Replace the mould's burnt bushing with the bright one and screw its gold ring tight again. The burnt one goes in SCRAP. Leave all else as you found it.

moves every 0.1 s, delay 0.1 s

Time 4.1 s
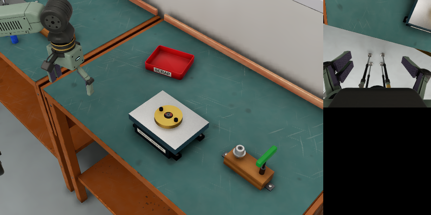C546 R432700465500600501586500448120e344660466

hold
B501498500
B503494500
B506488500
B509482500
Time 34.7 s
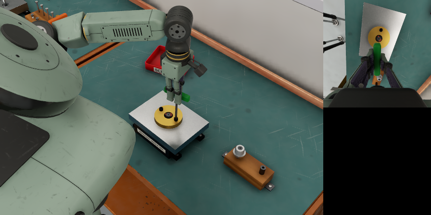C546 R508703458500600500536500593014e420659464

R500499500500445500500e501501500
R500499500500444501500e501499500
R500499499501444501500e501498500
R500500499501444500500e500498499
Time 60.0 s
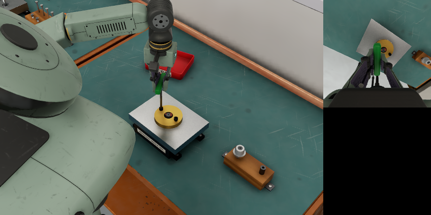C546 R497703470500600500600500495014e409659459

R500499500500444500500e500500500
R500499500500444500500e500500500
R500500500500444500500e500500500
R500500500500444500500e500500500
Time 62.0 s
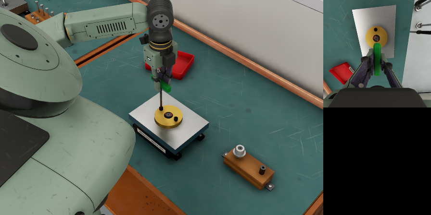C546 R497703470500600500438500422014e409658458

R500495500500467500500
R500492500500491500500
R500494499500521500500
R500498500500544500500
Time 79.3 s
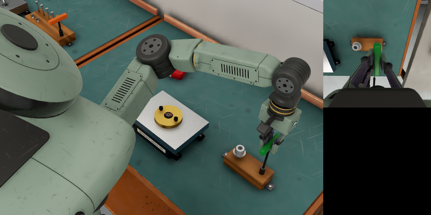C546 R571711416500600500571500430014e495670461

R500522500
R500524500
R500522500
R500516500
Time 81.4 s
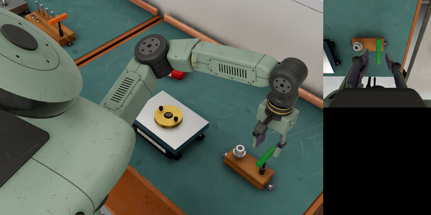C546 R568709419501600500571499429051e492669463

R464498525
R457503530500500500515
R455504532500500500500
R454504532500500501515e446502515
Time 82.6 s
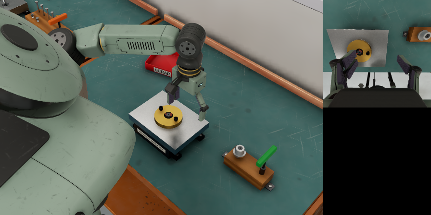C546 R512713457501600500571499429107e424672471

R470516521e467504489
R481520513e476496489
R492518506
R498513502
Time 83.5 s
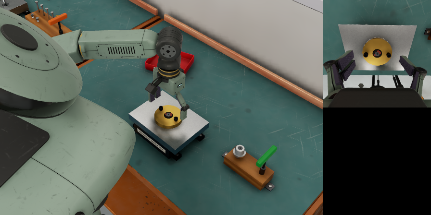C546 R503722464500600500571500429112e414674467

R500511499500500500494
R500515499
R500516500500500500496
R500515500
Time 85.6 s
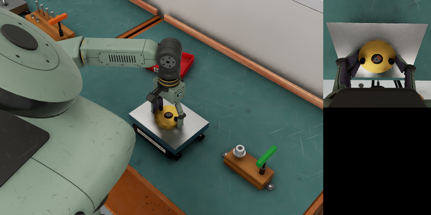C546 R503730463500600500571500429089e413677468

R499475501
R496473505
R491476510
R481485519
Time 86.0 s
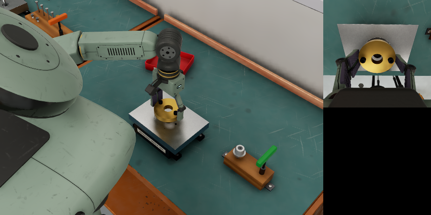C546 R502721465500600500571500429089e412674466

R472493528500500499500
R466498535e471508486
R463498537e473497482
R461498539e475491480
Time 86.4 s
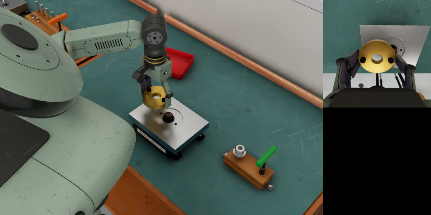C546 R489719477501600499571499429089e401676461

R462498538e479496483
R463499538e483504488
R465503536e486507491
R473512528
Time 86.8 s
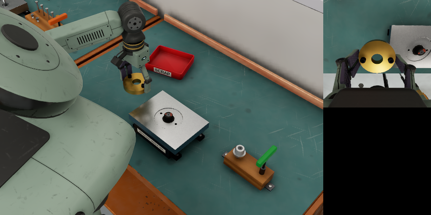C546 R473719494501600500571499429089e393677455

R481522519
R490533510
R497539503
R500539500
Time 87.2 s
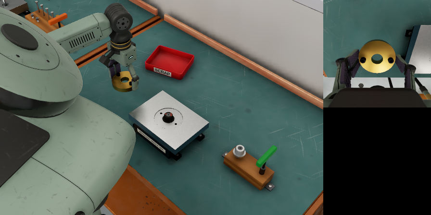C546 R466731501500600500571500429089e390685454

R501535499
R501524499
R500516499
R500510500
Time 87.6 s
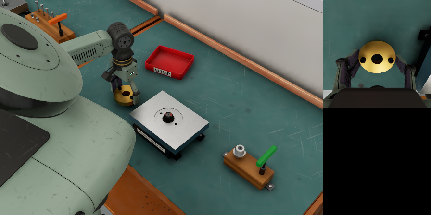C546 R466745501500600500571500429089e389691454

R500507500
R500503499
hold
hold
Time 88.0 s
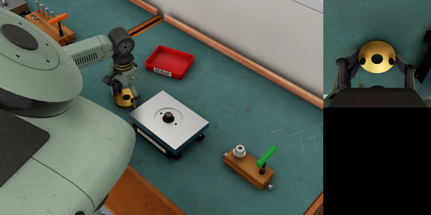C546 R466747501500600500571500429089e389692454

R500498500500500500500
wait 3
R500500500500500500515
hold
hold
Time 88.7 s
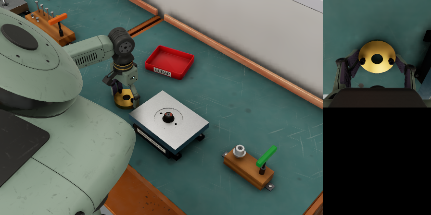C546 R466747501500600500571500429090e389692455

hold
hold
R500494500
R499485500
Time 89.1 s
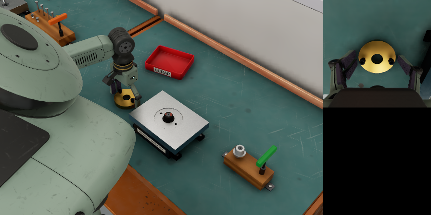C546 R466747501500600500571500429104e389691455

R499472500
R500462500500500499496
R501457499
R502455498499500500490
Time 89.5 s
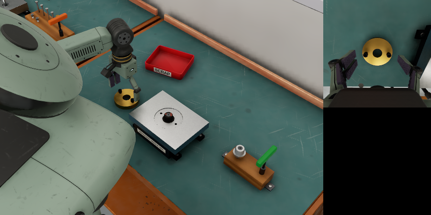C546 R466734501501600501571500429101e390684454

R508464492
R517476484500500500485
R527488473
R534496465500500500481
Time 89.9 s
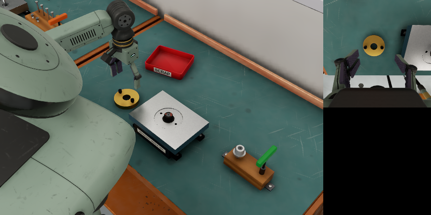C546 R471721496501600500571500429087e393677455

R538500461
R539500460499500500484
R540500460
R539500461500500500483
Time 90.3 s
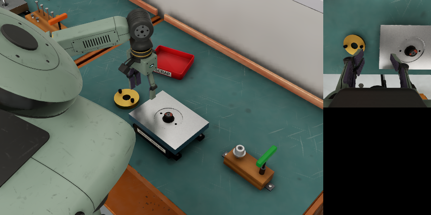C546 R487720480500600500571500429065e402674460

R536502463e527487512
R530504469500500500492
R520510480
R511517490499500499494
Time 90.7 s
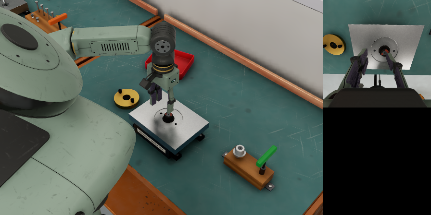C546 R501722465499600501571501429045e412670465

R504519496
R500517499
R500511500
hold
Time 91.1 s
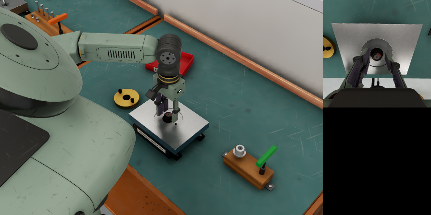C546 R503728463500600500571500429042e413672466

hold
R500499500500500500460
R500500500500500500460
R500500500500500500460
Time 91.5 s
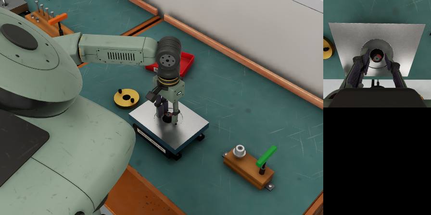C546 R503729463500600500571500429040e412673466

hold
hold
hold
hold
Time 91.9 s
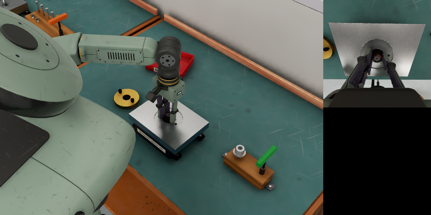C546 R503730463500600500571500429027e412673466

hold
hold
hold
R500495500
R500490500
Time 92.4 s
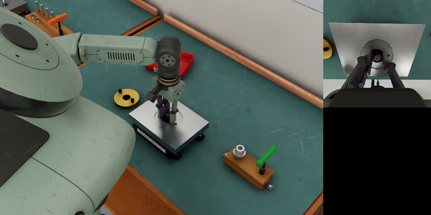C546 R503730463500600500571500430026e412673466

R500485500
R500480500
R500477500
R500475500
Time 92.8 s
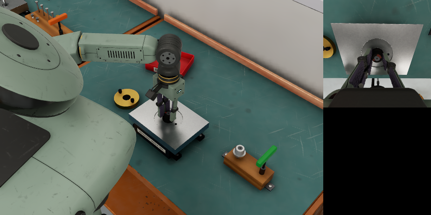C546 R503726463500600500571500429026e413671466

R500461500
R500457500
R500460502501500499500
R499474507502500499500e498490495
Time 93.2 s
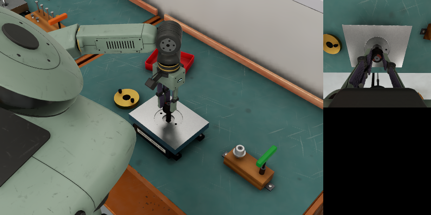C546 R503712464501600500571500429026e413666464

R499496521504499496500e492501496
R499505533507498493500e486509496
R499508546510498490500e481515496
R499508554512498488500
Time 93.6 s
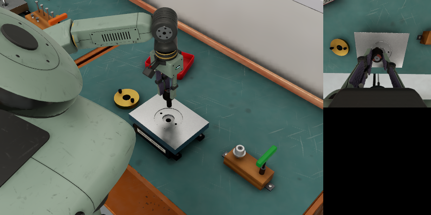C546 R503710474508599508572500431026e409668462

R499510559513498487500
R498510558514498488500
R499510558514497488500
R499509558514497487500
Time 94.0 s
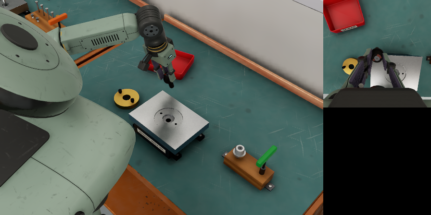C546 R502714499525593526574500433026e401678461

R498509558514497488500
R498509558515498488500
R499510558515498488500
R498510557515497488500
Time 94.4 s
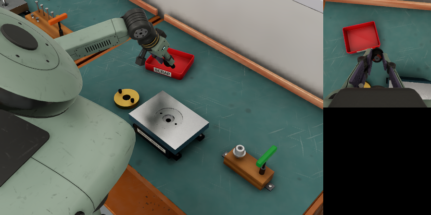C546 R502717523539581545576499435026e397690461

R499513550513498489500
R499517540510498492500
R500524525507499495500
R501531511504500497500
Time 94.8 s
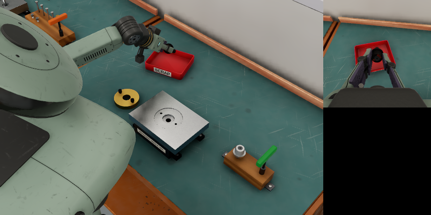C546 R501723543547566558578500437026e396701461

R500530503
R500523499
R500516499e501513499
R501511499
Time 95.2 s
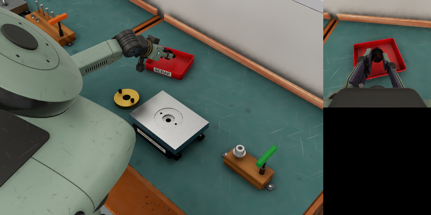C546 R501734544549564559578499437026e396708460

R500506499
R500502499
hold
hold
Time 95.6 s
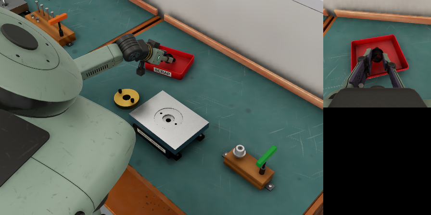C546 R501737544549564559578499437026e396710460

R500500500500500500510
hold
hold
hold
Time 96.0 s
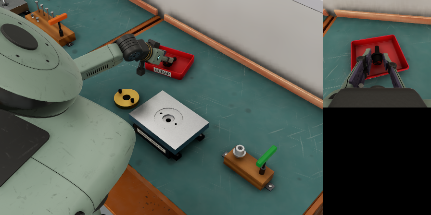C546 R501737544549564559578499437037e396710460

hold
hold
R500500500500500500509
hold
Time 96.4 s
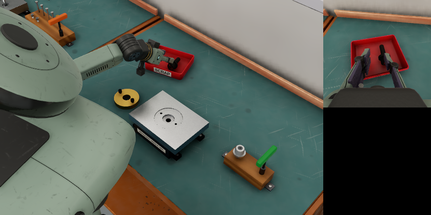C546 R501737544549564559578499437040e396710460

hold
hold
R499496499
R498488497
